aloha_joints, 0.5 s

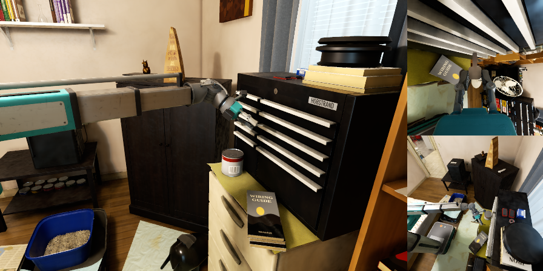R joints 74 144 164 -51 -64 10, 154 -879 326, -56 -61 -56, -69 -3 72, 22. Torso joints 785. Camera -549 -442 583, 88 -32 -35, -34 -94 0
[1.298, 0.144, 0.164, -0.898, -1.114, 0.177, 0.31, 0.785]

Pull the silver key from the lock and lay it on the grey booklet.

[1.410, 0.130, 0.149, -0.507, -1.022, 0.141, 0.18, 0.785]
